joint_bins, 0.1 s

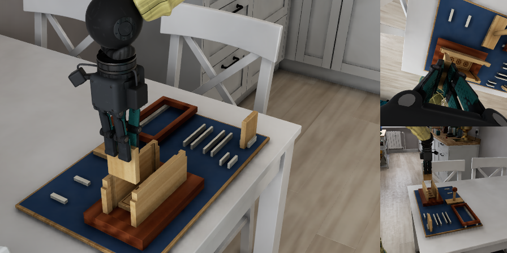R joints 141 19 48 107 -45 -64 62, 658 4 938, 0 0 -100, -6 -100 0, 11. Torso joints 436. Camera 201 622 1448, 39 -76 -52, -88 -47 2

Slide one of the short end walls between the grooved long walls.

128 128 128 129 127 129 129 0 128
